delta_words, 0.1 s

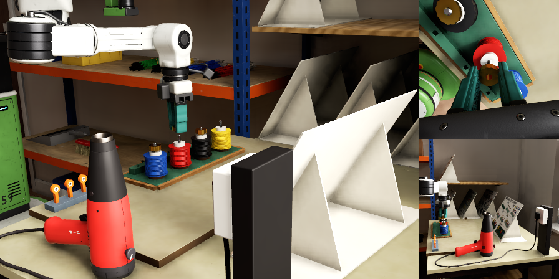R -92 347 1319, 0 100 0, 47 0 -88, 28. Base. Camera 484, -1 28 96, 100 3 0

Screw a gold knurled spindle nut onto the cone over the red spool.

R right 1 down 9 tipaway 0 close 28 B500500500
